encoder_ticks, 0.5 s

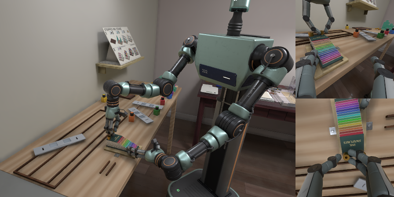R joints 41 -5 63 -4 -104 -30, 620 -193 72, 0 0 -100, 84 54 0, 15, tips 0 -17 145, 12 16 146, -12 16 146. L joints 28 -6 44 73 -84 -18, 525 -53 33, -5 -98 -21, -100 5 0, 126, tips 0 75 145, 12 -74 147, -12 -74 147. Torso joints 731. Base. Camera 957 594 615, -52 -76 -39, -83 55 5
2519,1989,2760,2003,865,1706,15,0,-17,145,12,16,146,-12,16,146,2364,1977,2543,2881,1088,1846,126,0,75,145,12,-74,147,-12,-74,147,731,0,0,2048

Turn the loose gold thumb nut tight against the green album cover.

2527,1991,2746,2004,870,1008,15,0,-17,145,12,15,146,-12,15,146,2364,1977,2543,2881,1088,1846,126,0,75,145,12,-73,147,-12,-74,146,731,0,0,2048
